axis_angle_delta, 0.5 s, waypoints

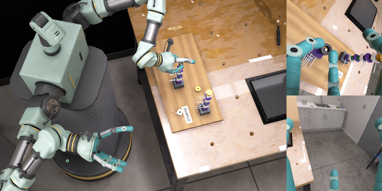R 420 -373 563, 100 3 -7, 0 -94 -35, 142, tips 0 -82 147, 71 41 147, -71 41 147. L 528 170 241, 66 37 -65, 70 -1 71, 50, tips 0 62 147, 24 -15 148, -6 -6 146. Camera 583 -677 1749, -12 40 -91, 97 23 -2

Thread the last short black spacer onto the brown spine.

right position: 0.0 0.0 0.0; rotation: -0.26 0.01 -0.96 0.1
left position: 0.0 0.0 -2.9; gripper: 3.5; thumb: 0.0 0.0 -0.1; index: -0.8 0.3 -0.3; middle: 0.9 -0.1 -0.4
